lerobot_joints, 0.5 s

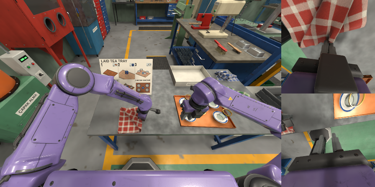R joints 80 74 111 137 53 123 19, 350 -237 996, 0 0 -100, 2 -100 0, 27. L joints 115 -5 41 96 -45 -49 156, 425 -20 814, -1 0 -100, 93 -37 -1, 7. Torso joints 740. Base. Head 0 50. Camera 127 0 1452, 64 0 -77, 0 -100 0
{"right_j1.pos": 79.8, "right_j2.pos": 74.2, "right_j3.pos": 110.5, "right_j4.pos": 137.4, "right_j5.pos": 53.4, "right_j6.pos": 123.4, "right_j7.pos": 18.9, "right_grip.pos": 28, "left_j1.pos": 115.4, "left_j2.pos": -5.0, "left_j3.pos": 41.5, "left_j4.pos": 95.5, "left_j5.pos": -44.5, "left_j6.pos": -49.5, "left_j7.pos": 155.5, "left_grip.pos": 7, "t1.pos": 740.2, "forward.pos": 0.0, "left.pos": 0.0, "turn_left.pos": 0.0, "pan.pos": 0.1, "tilt.pos": 50.0}

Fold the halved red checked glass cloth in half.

{"right_j1.pos": 79.8, "right_j2.pos": 74.2, "right_j3.pos": 110.5, "right_j4.pos": 137.3, "right_j5.pos": 53.3, "right_j6.pos": 123.4, "right_j7.pos": 18.9, "right_grip.pos": 28, "left_j1.pos": 115.3, "left_j2.pos": -4.7, "left_j3.pos": 41.3, "left_j4.pos": 95.9, "left_j5.pos": -45.1, "left_j6.pos": -48.6, "left_j7.pos": 155.3, "left_grip.pos": 4, "t1.pos": 740.1, "forward.pos": 0.0, "left.pos": 0.0, "turn_left.pos": 0.0, "pan.pos": 0.2, "tilt.pos": 50.0}
